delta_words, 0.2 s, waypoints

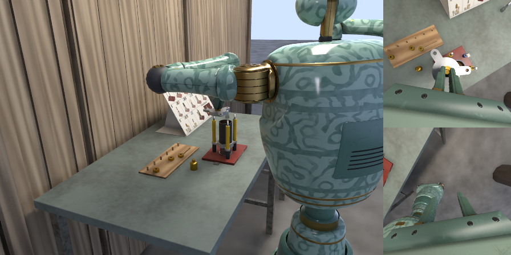R 597 321 1432, 0 100 -1, 89 0 45, 48. L 95 405 1308, -17 91 39, 92 0 40, 10. Base. Camera 654, -1 36 93, 100 4 0

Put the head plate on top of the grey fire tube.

R right 0 tipaway 0 L right 37 down 8 away 8 cw 3 close 10 B500500500
